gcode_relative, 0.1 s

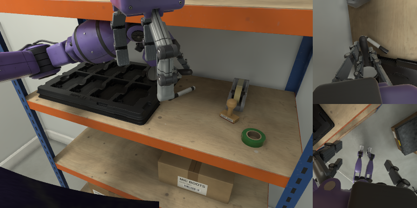R 480 91 286, 0 0 -100, 0 -100 0, 128. L 690 428 114, 60 26 -76, -45 -67 -59, 23. Camera 388 -208 445, 27 78 -56, 94 -35 -4

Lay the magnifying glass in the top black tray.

T2 G91 G1 X-15.0 Y14.7 Z-3.6 A0.8 B1.9 C0.1 S0.0
